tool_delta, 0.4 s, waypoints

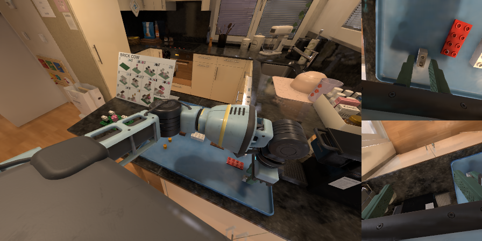R 353 218 -41, 0 100 0, -87 0 50, 110. L 245 432 177, 0 100 0, 40 0 92, 27. Base. Head 30 43. Camera 1386, 0 68 73, 100 0 0

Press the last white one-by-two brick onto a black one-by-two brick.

L500501518500500500500 B500500500
